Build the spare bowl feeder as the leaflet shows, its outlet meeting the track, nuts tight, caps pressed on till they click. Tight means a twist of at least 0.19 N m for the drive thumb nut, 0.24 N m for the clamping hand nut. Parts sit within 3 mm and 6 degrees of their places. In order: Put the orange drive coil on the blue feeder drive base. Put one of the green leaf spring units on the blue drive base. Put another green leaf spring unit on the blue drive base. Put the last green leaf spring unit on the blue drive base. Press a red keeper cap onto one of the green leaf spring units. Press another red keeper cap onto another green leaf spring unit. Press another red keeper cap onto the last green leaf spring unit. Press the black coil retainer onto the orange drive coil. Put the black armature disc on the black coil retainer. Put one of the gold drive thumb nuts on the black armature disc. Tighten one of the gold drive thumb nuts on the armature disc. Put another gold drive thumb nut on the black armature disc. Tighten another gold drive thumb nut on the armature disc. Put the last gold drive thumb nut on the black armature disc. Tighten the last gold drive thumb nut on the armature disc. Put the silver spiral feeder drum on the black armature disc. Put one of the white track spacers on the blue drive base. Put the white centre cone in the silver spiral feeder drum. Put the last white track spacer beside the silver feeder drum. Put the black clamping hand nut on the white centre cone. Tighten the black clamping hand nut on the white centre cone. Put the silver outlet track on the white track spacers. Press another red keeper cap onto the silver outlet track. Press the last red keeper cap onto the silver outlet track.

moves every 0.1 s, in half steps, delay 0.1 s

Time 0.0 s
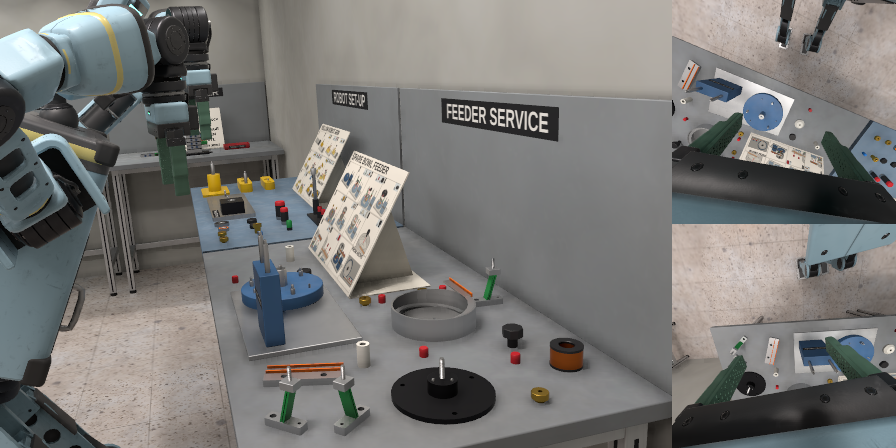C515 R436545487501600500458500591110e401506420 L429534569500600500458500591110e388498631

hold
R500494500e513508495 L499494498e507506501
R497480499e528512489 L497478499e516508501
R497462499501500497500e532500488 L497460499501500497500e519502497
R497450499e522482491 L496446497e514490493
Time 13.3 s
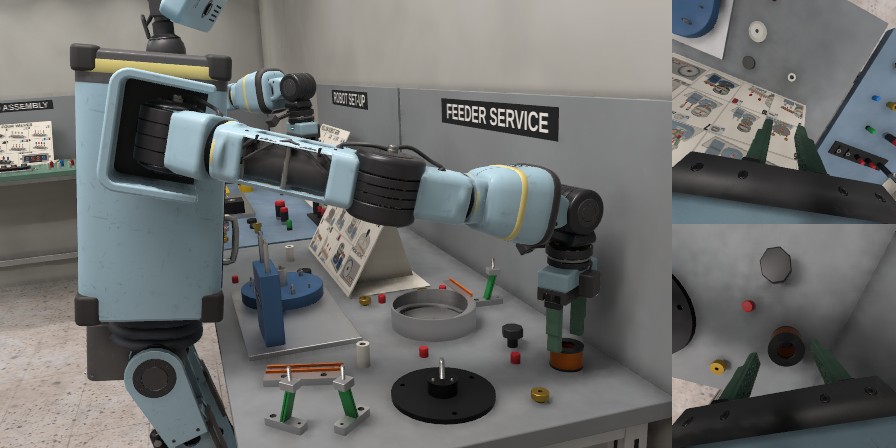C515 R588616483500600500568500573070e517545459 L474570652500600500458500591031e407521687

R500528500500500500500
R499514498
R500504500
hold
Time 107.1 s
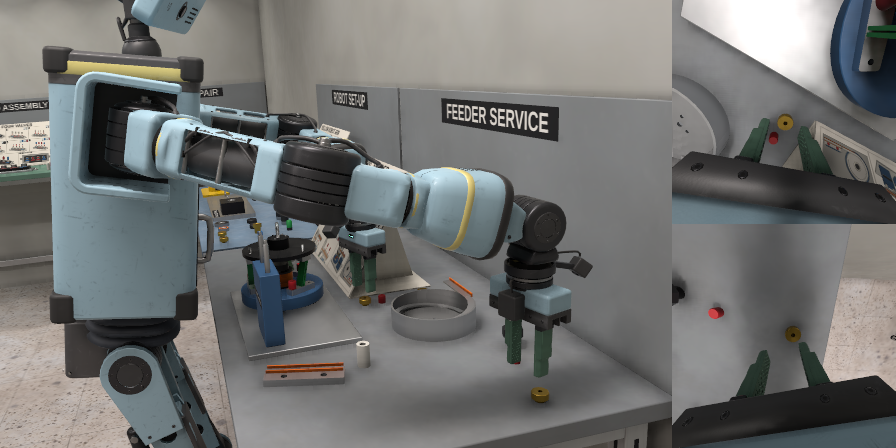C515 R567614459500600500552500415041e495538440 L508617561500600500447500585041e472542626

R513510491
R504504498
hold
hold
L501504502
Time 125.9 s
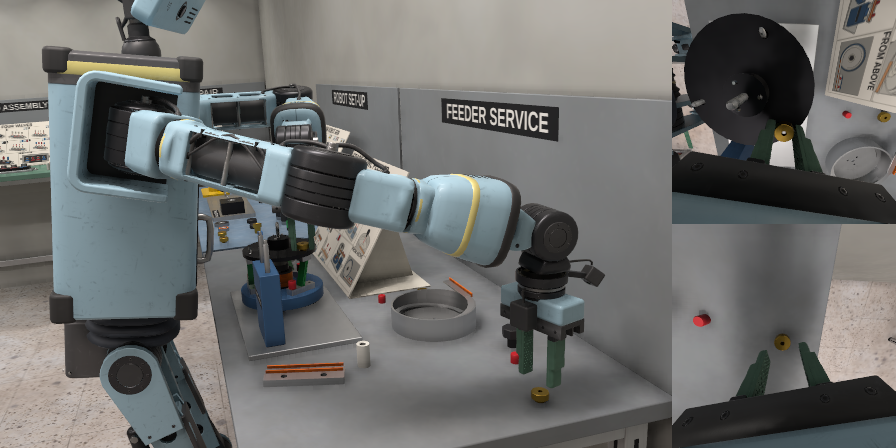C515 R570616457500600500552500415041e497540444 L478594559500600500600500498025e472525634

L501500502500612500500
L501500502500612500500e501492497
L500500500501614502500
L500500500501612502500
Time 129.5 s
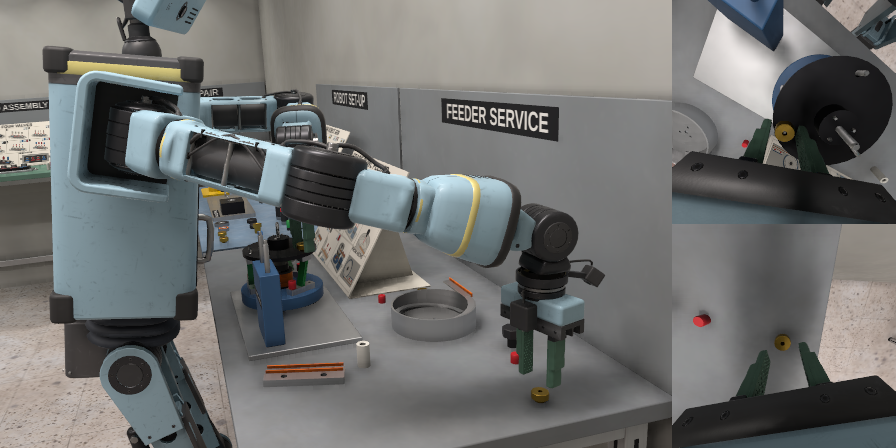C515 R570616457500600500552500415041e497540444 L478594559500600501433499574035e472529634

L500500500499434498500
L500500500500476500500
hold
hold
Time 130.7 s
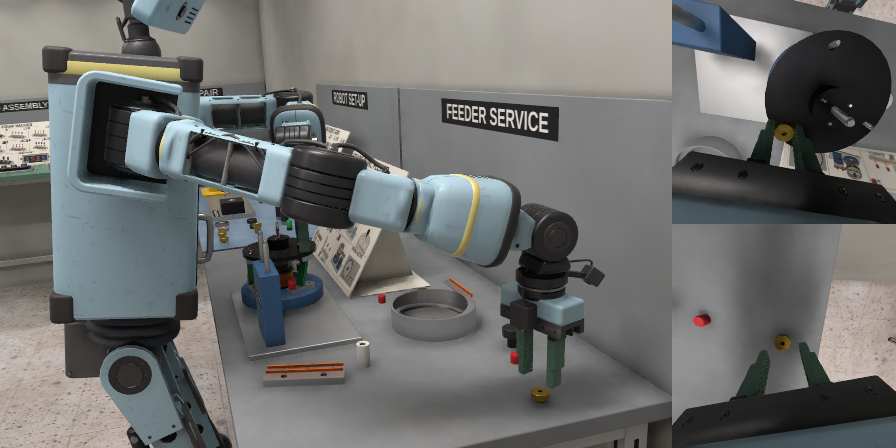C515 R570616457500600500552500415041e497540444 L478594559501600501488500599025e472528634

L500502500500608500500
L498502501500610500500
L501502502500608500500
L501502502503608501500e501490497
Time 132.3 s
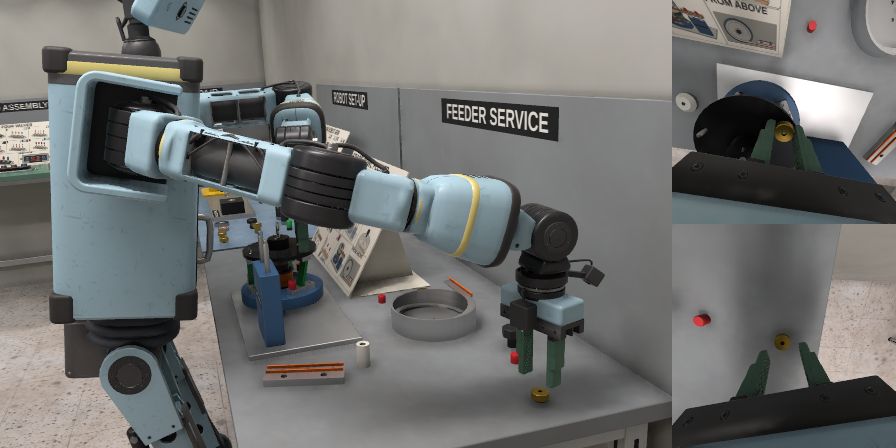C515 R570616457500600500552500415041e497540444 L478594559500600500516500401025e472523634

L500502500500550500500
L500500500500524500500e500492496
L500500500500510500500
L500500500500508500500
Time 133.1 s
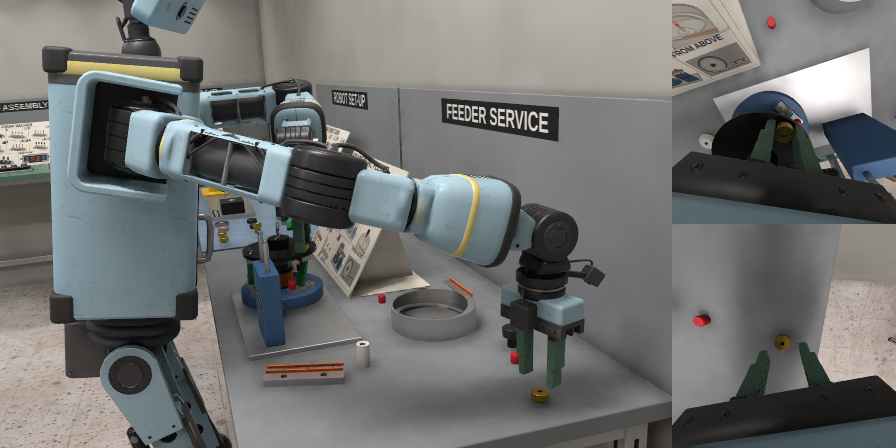C515 R570616457500600500552500415041e497540444 L478594559500600500474500403025e472523633

L500500500500516500500
hold
hold
R501506502 L500502500500502500512
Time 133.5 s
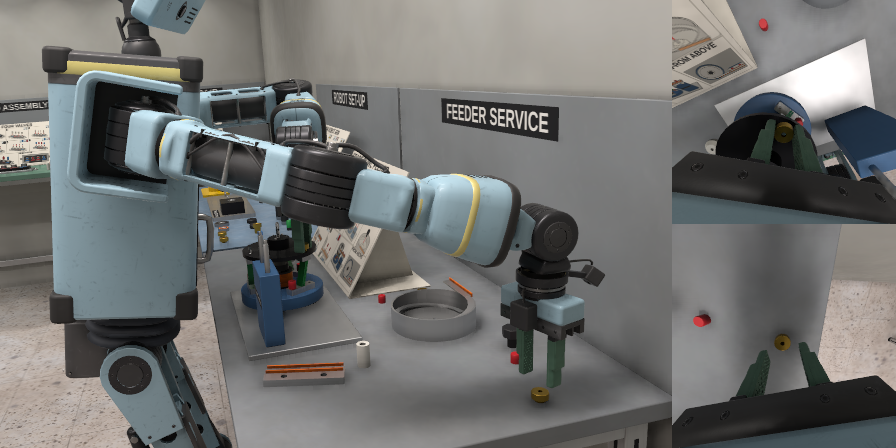C515 R570616457500600500552500415041e497540444 L478594559500600500465500406025e472523633

R501512502 L500504500
R500522504
R502530504
R502532504501498502500
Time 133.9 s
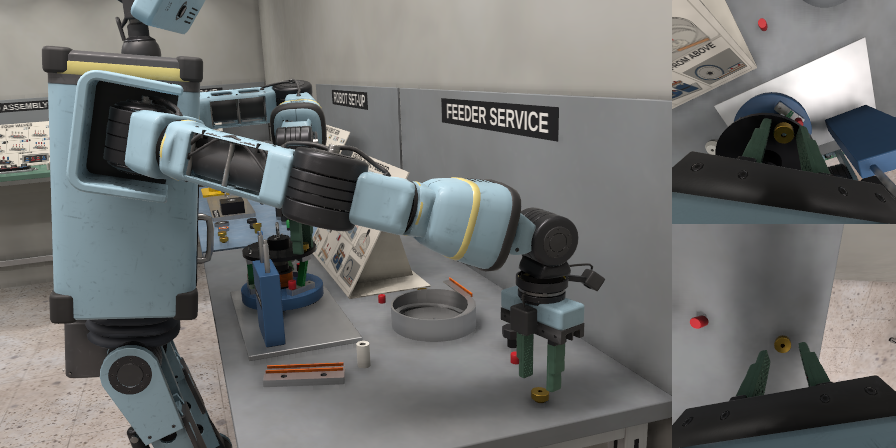C515 R570618457500600500552500415041e497541445 L478594559500600500465500406037e472523633

R501528502
R500518500
R500508500
hold
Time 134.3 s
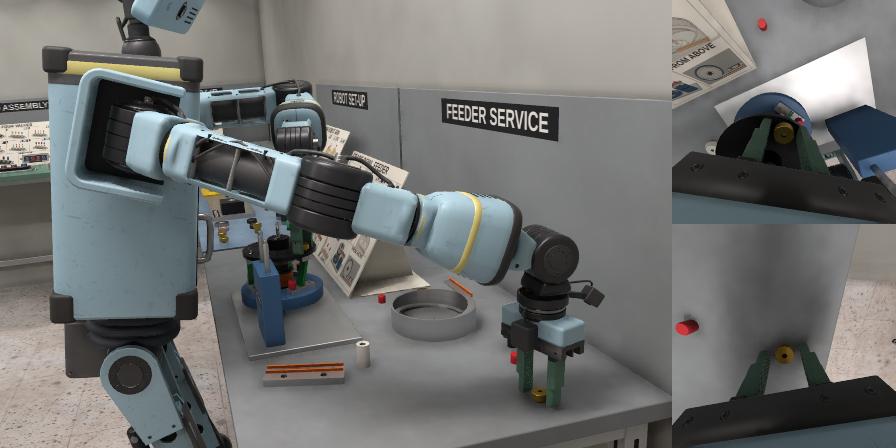C515 R570624458499600500553501415041e498545448 L478594559500600500464500407037e472523633

R500502500
R500500500500500500460
R500500500
hold
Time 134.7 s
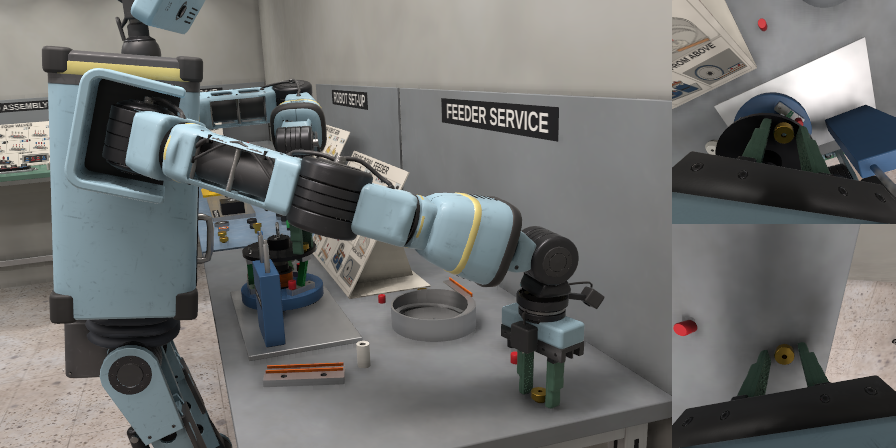C515 R570624458500600500553500415032e498545448 L478594559500600500464500407037e472523633

hold
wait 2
R500496500 L500496500
R498490501500498500500 L500490500
R491478509500490500500 L502478504
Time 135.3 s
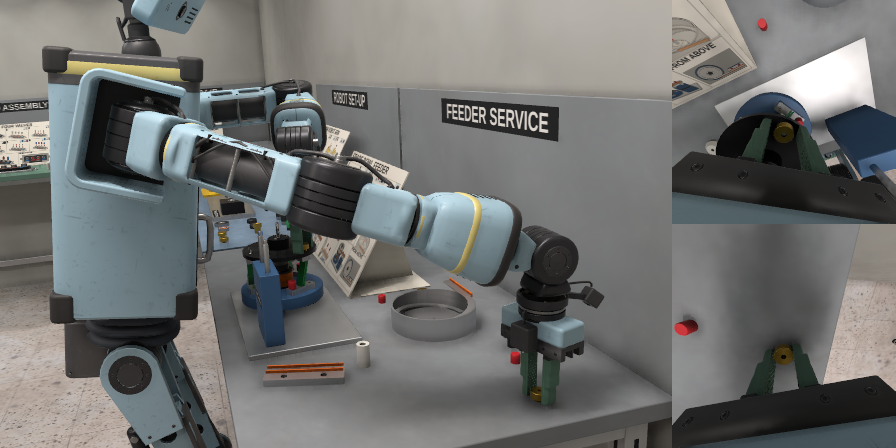C515 R570624458500600500553500415025e498545448 L478594559500600500464500407037e472523633

R482468521500480500500 L505470509
R465460541502464499500 L510466524
R448460559502446499500e478466455 L519466544501500502504
R435460573501432502500 L529474568
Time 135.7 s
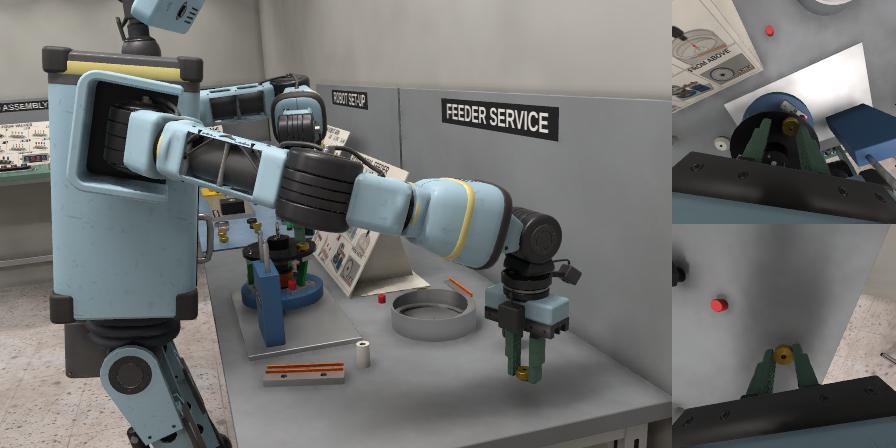C515 R564617464501600500569500428025e495540442 L480587562500600500464500407038e471520636

R428464581501424502500 L539484586500500500500
R425466585501420502500 L544490596
R424464588501418502500 L546492600e457492573
R426464587501420502500 L544494596e459494563
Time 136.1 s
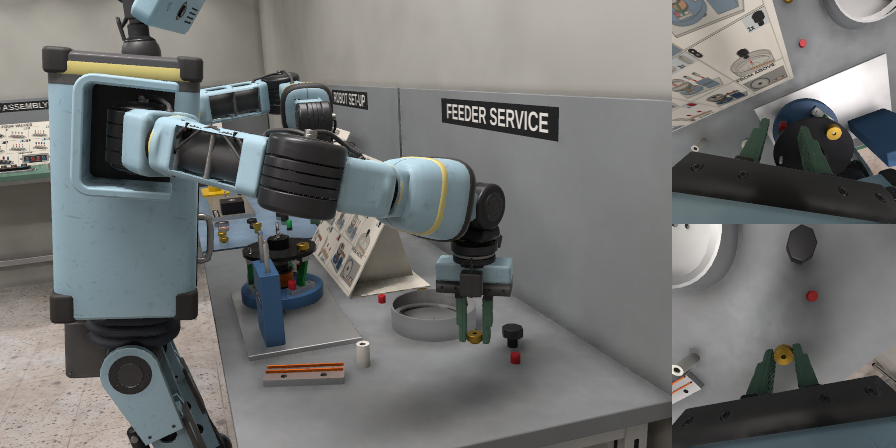C515 R549609481501600500597499476025e491535434 L488584581499600500464500407041e464518651

R425464585501420502500 L541498589e461498555
R423466586502418504500 L531502572
R424464588502418504500 L523504551500500500500
R424464588501420502500 L513506529
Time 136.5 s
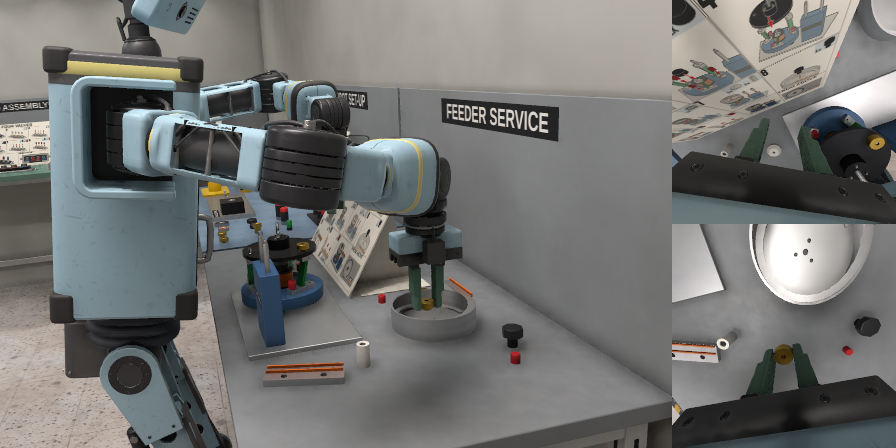C515 R532602499500600500593500536025e491532434 L495583599499600500464500407041e456517662

R426464587501420502500e528484535 L507506512
R424466588501418502500e532482544
R425466585501420502500
R423466586501420502500
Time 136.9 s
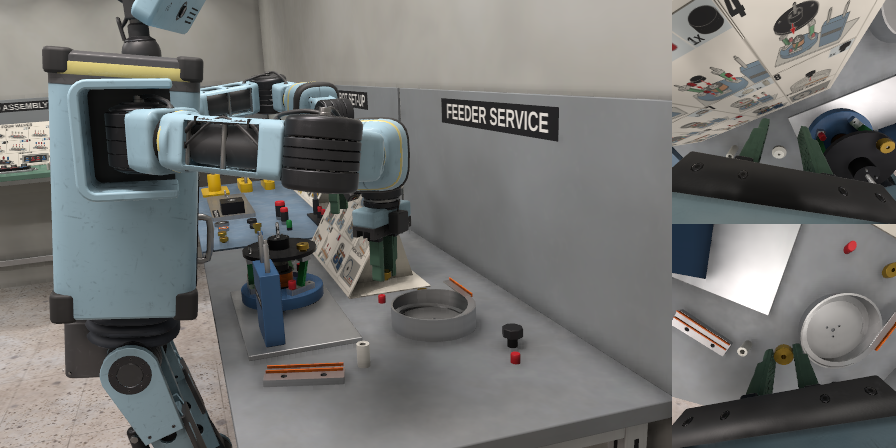C515 R515594517500600500557500582025e497529442 L497584602499600500464500407041e454518664

R423464586503420501500
R423464586503420501500
R425466585501422502500
R429468583500424500500e532478594
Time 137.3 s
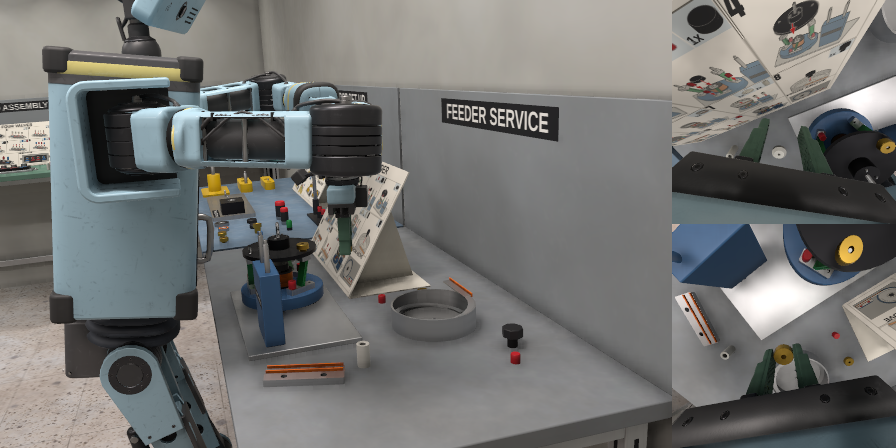C515 R499587535500600500500500600025e504527456 L497584602499600500464500407041e454518664

R434472576500428500500
R444480561501442502500
R460490544501458502500
R477498526503476501500
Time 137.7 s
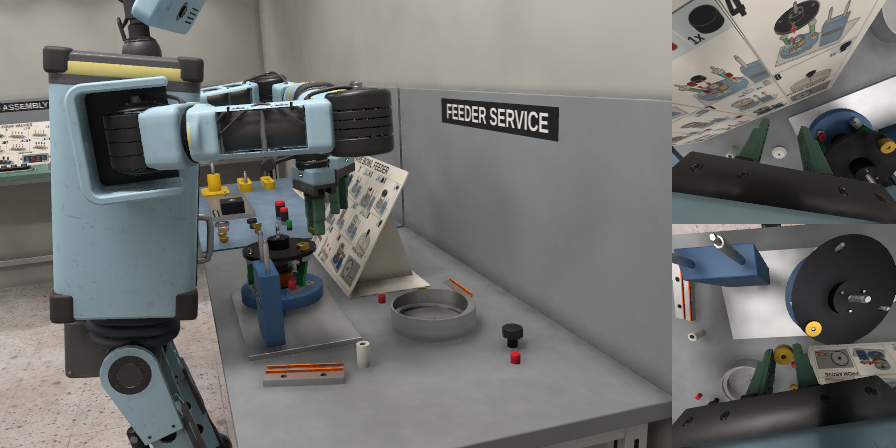C515 R485582550500600499454501589025e509523476 L497584602499600500464500407041e454518664

R490500512503490501500
R497502504500498500500
hold
R500500500500500500500
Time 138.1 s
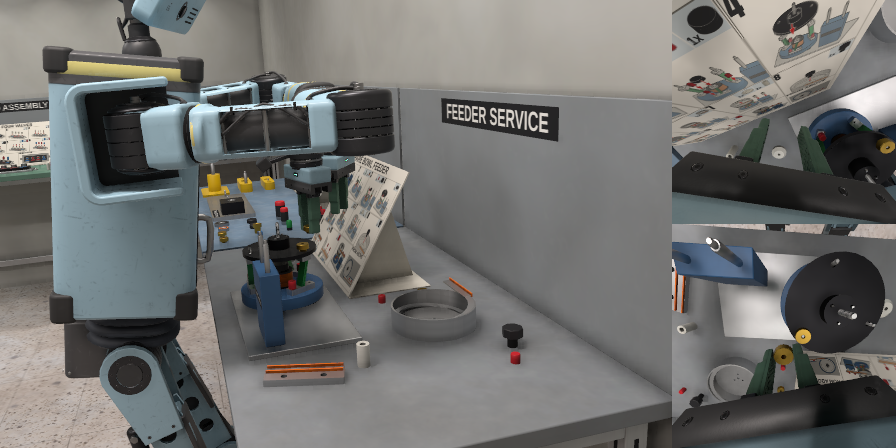C515 R483582552500600499447500585025e510524480 L497584601499600500464500407041e454518664

hold
hold
B498496500
B494488500
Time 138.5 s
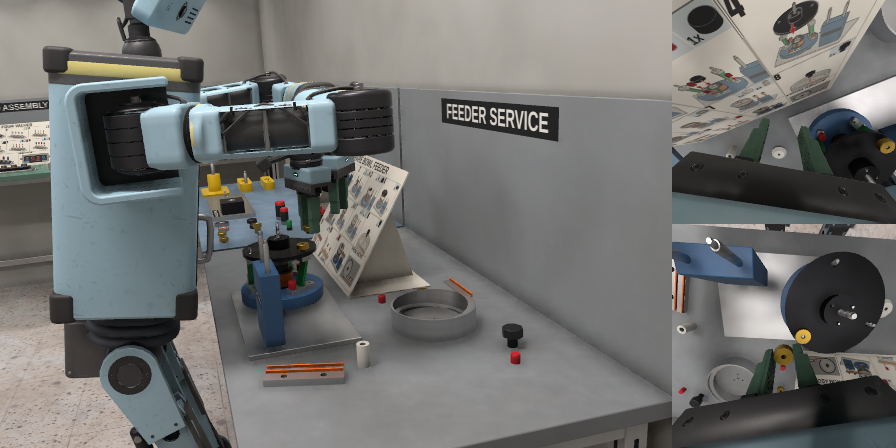C515 R483582552500600500447500585025e510524480 L497584602499600500464500407041e454518664

B490480500
B487474500
B486470500
B486469500
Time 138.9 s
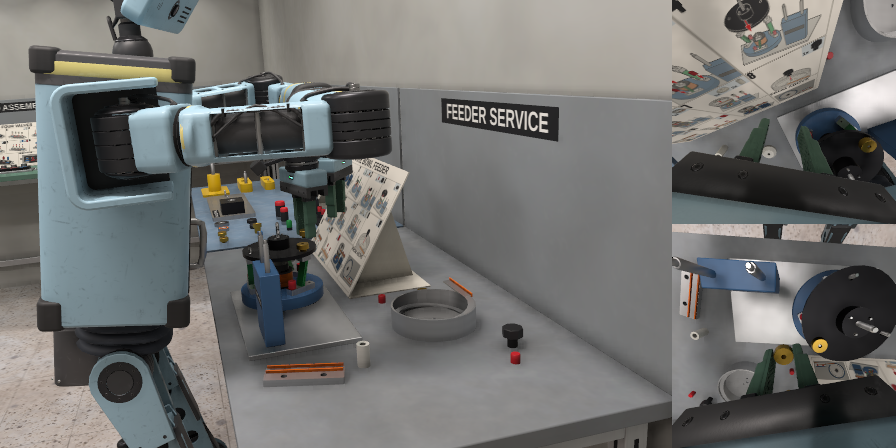C515 R481582542500600500447500585025e508524472 L495584592499600500464500407041e452518656

B486470500
B488475500
B491481500
B495489500
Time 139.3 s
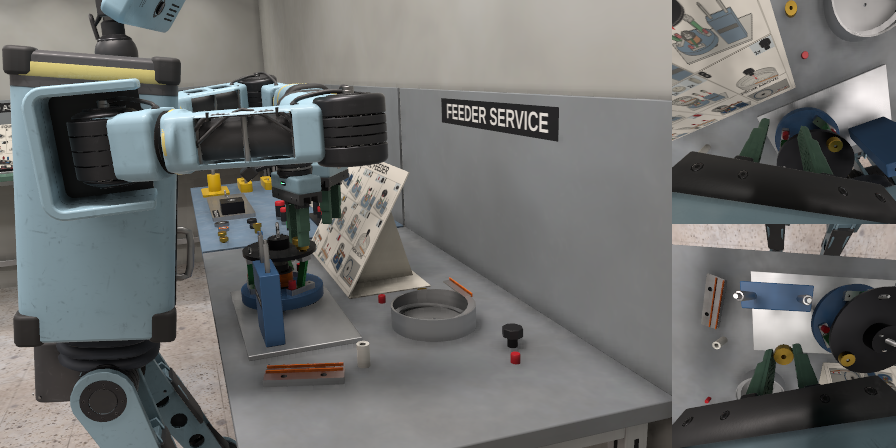C515 R479582528500600500447500585025e506524458 L493584578499600500464500407041e450518642

hold
hold
hold
hold
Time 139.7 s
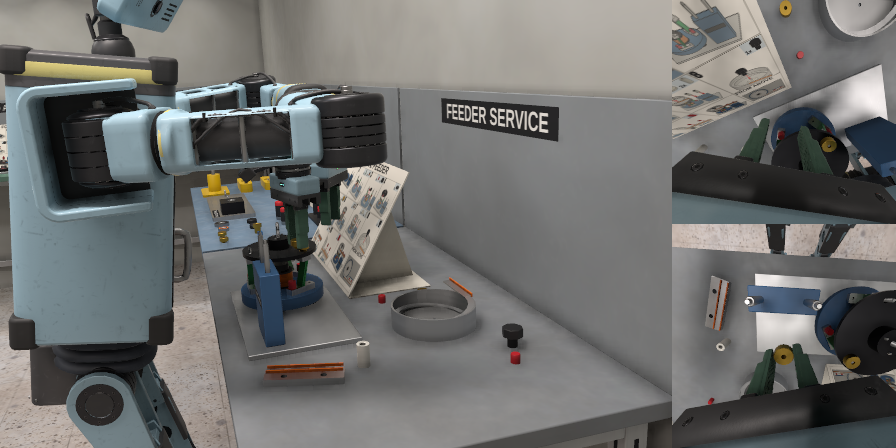C515 R479582527500600500447500585025e505524455 L493584577499600500464500407041e450518639

hold
hold
hold
hold
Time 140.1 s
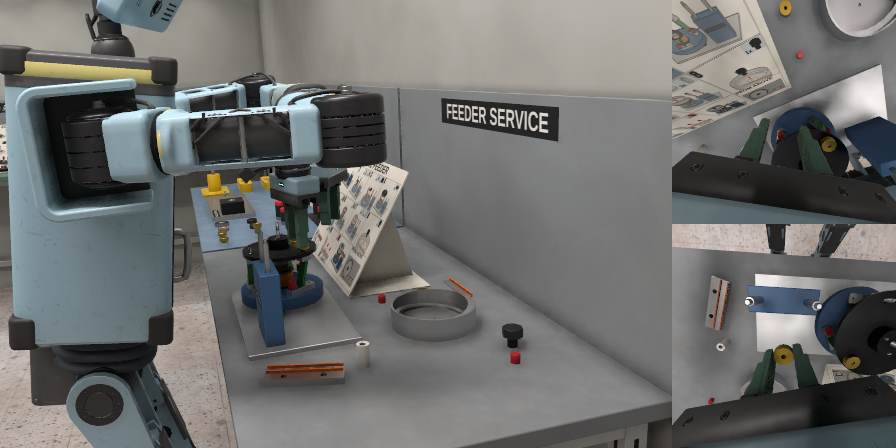C515 R479582527500600500447500585025e505524455 L492584577499600500464500407041e450518639

R495500507500494500500 L500496500
R485498515500486500500 L501490502
R470496534500470500500 L502482504
R456496553500452500500 L501478506
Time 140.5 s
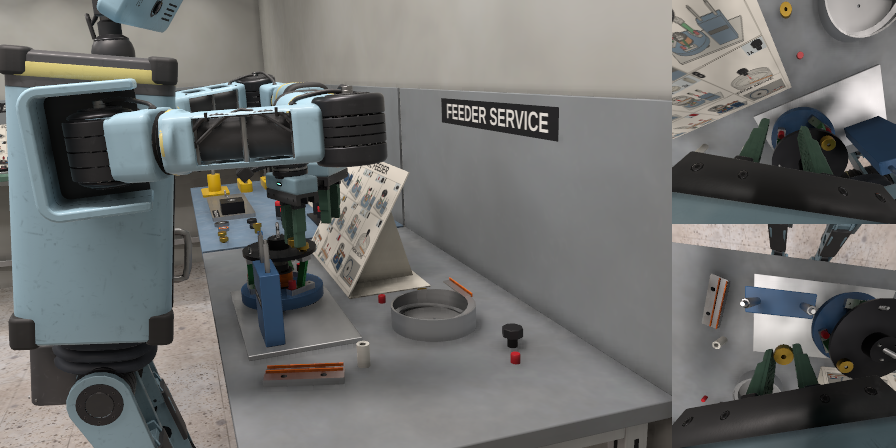C515 R477581529500600500441500580025e506524457 L493583577499600500464500407041e450518639

R437496574502434499500 L501480506
R426494587503422501500 L502486504
R423494590503420501500 L503494501499500498500
R428498586503424501500
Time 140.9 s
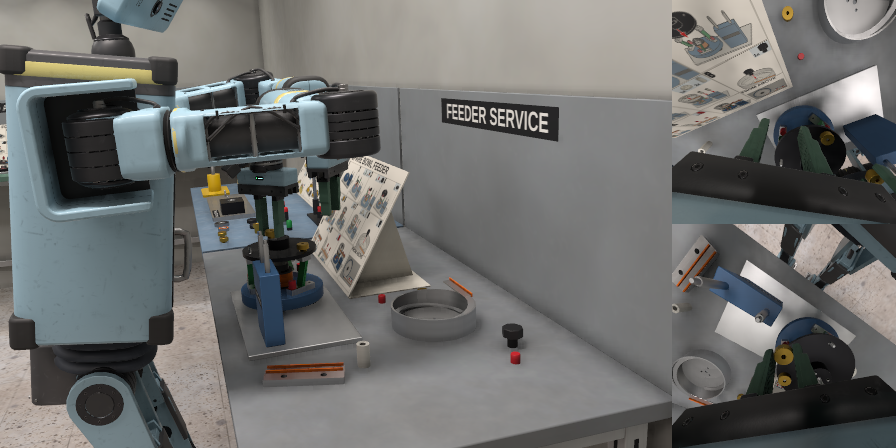C515 R463581545500600500409500541025e504524477 L493579578500600500464500407041e449516640

R440502570502436499500
R456504550502452499500
R477504528500472500500
R489504513501488502500
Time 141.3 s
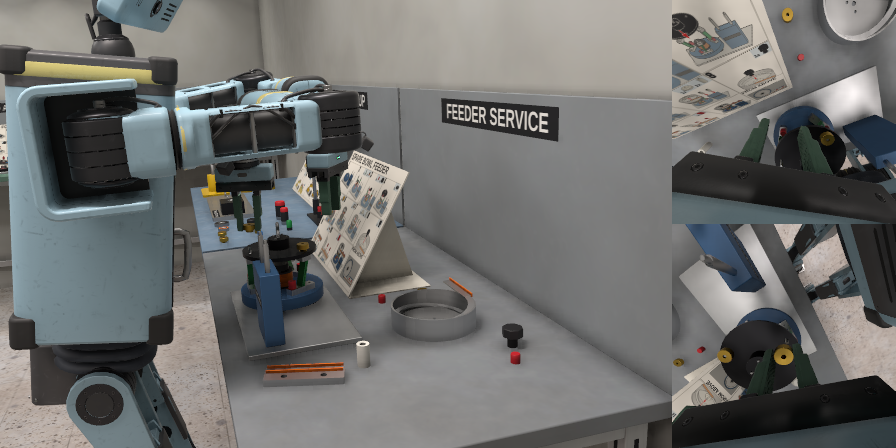C515 R451581559500600500400500500025e498524497 L493579578500600500464500407041e449516640

L500500500
hold
hold
hold
hold
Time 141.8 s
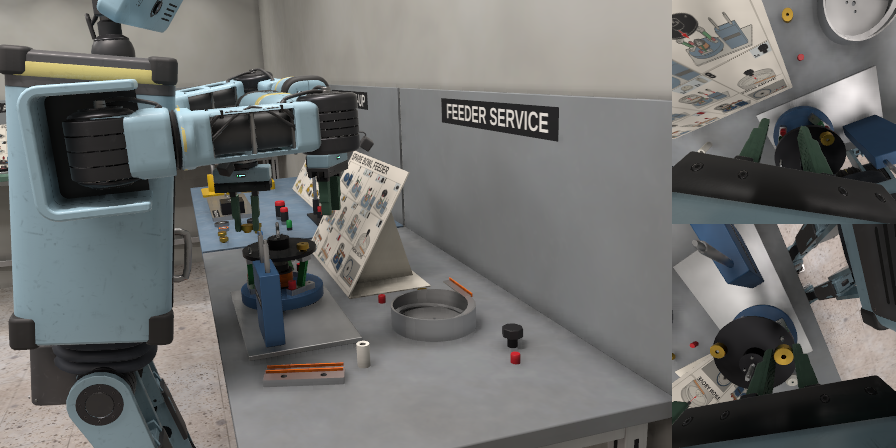C515 R451582560500600500400500497025e497525498 L493579578500600500464500407041e449516640

R500502500
R500504500
R500506500
R502508499
R502510499
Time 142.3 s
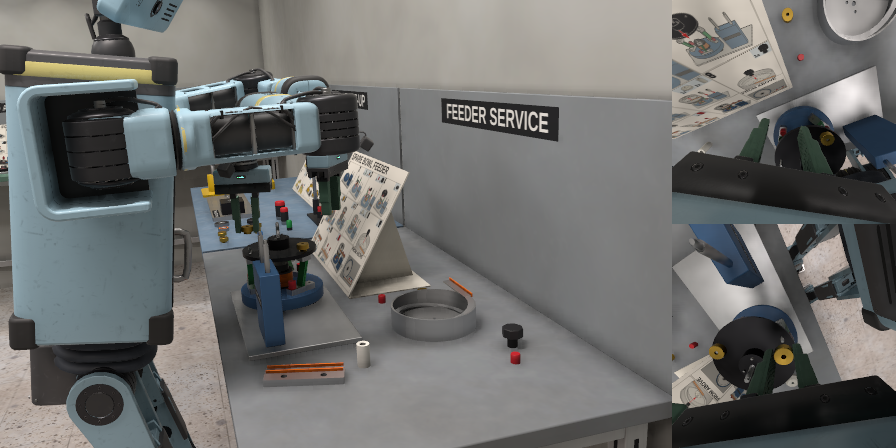C515 R451583560500600500400500497025e497525498 L493579578500600500464500407041e449516640

R502512499
R502512499501500497500
R500512500
R499510498
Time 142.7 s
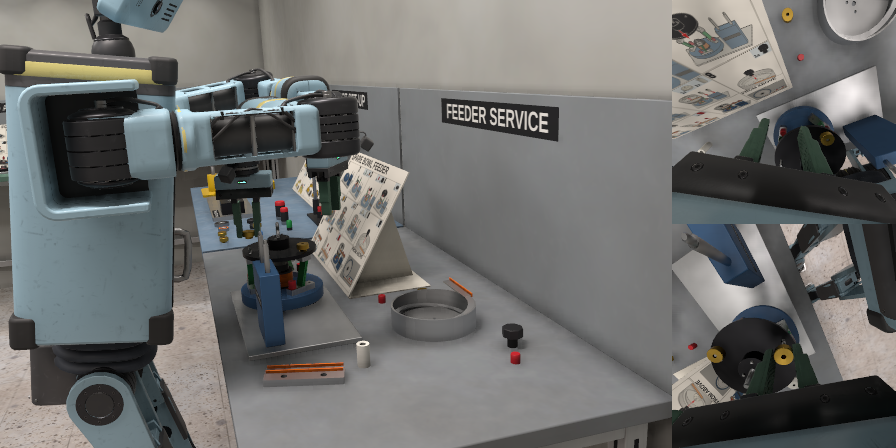C515 R451585560501600500400501497025e497527498 L493579578500600500464500407041e449516640

R501510497
R502510499
R502512499
R500512500
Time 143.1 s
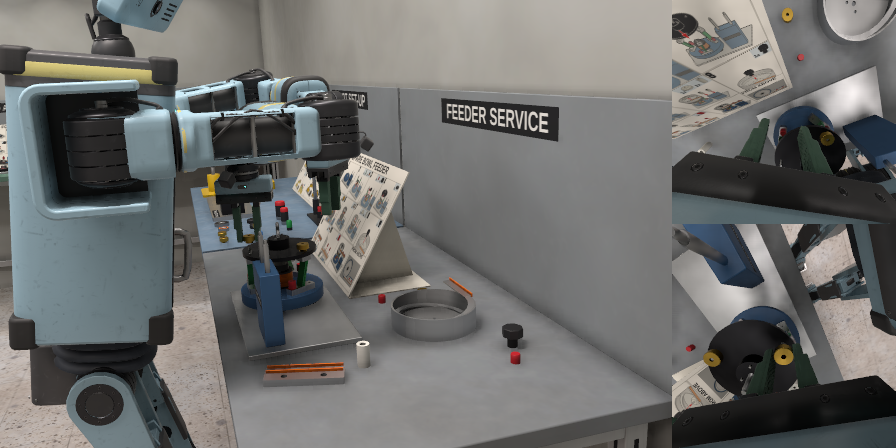C515 R451587559501600500400501497025e497528498 L493579578500600500464500407041e449516640

R500510500
R500510500
R500512500
R500512500
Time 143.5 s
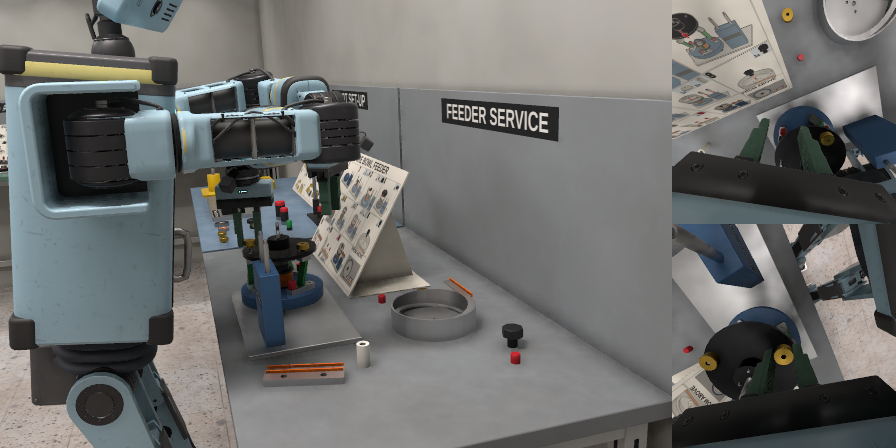C515 R451590559501600500400501497025e497529498 L493579578500600500464500407041e449516640

R500510500
R500508500
R500508500
hold
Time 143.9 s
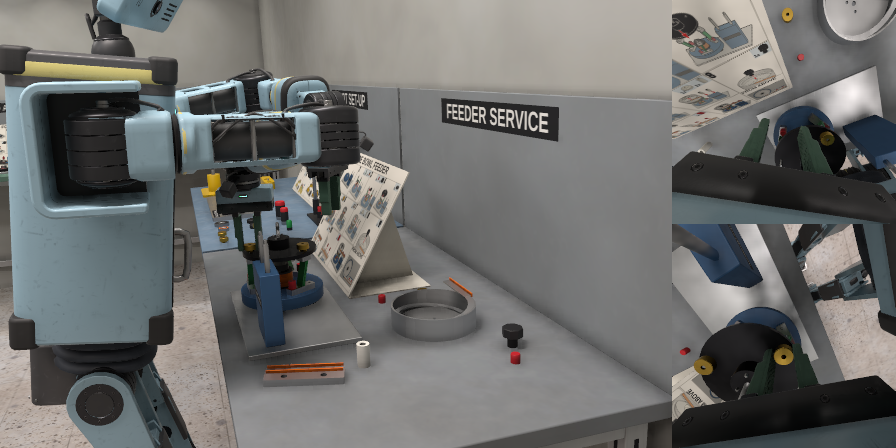C515 R451592559501600501400501497025e497530498 L493579578500600500464500407041e449516640

hold
R500504500500546500500
R500504500498592501500
R500504500499610503500
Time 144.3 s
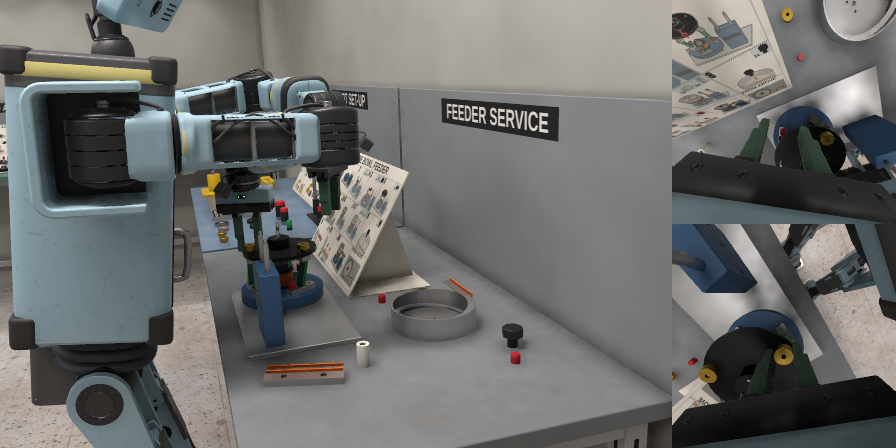C515 R451592559501600501402501519025e497531498 L493579578500600500464500407041e449516640

R500502500501614502500
R500502500500614500500
R500502500498614501500
R500502500499614503500
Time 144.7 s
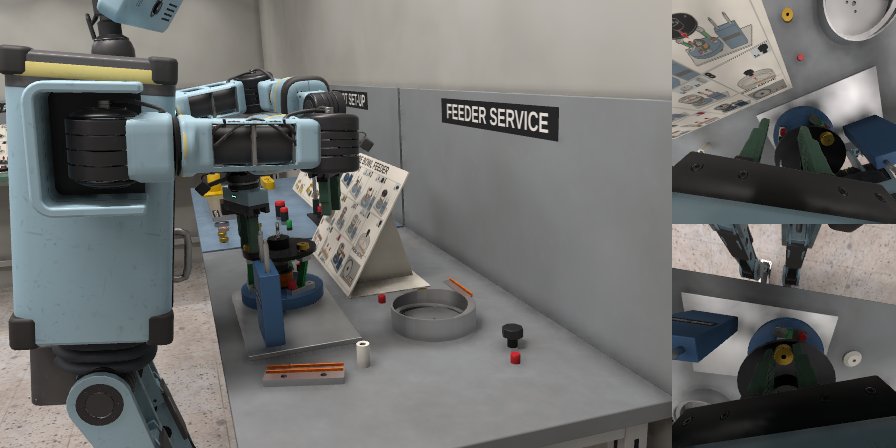C515 R451592559501600500448501585025e497533498 L493579578500600500464500407041e449516640

R500502500501614502500
R498502501500614500500
R499502503500612500500
R501502502501614502500
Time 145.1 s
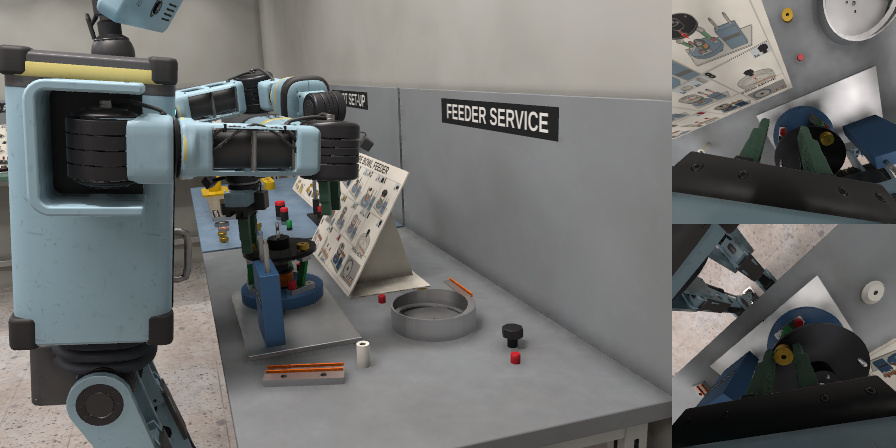C515 R451592559501600500528500596025e497536498 L493579578500600500464500407041e449516640

R501502502501614502500
R501500502500614500500
R501500502498612501500
R501500502501612502500
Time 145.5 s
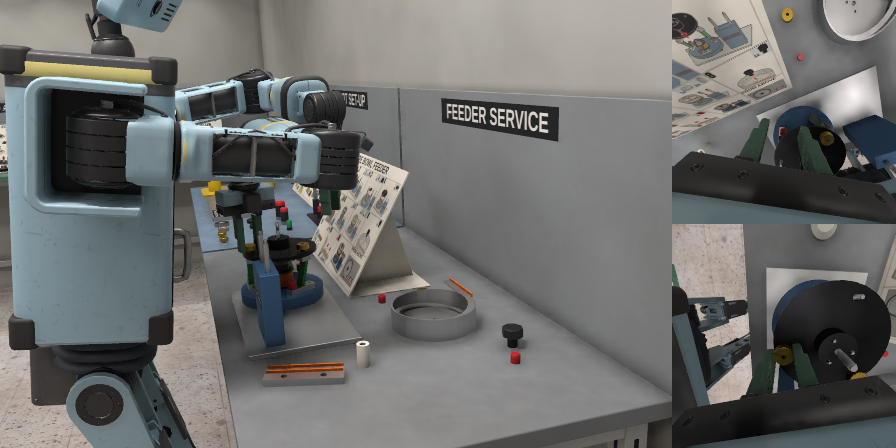C515 R451592559500600500590499543025e497539497 L493579578500600500464500407041e449516640

R501500502500614500500
R501500502500614500500
R501500502500612500500
R501500502500612500500
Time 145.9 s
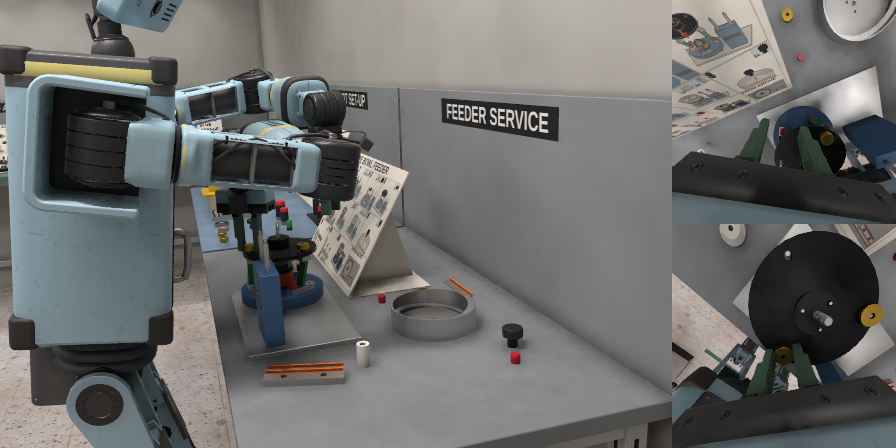C515 R451592559500600501593500462025e496543497 L493579578500600500464500407041e449516640

R501500502500612500500
R501500502500612500500
R500500500501612502500
R500500500501614502500
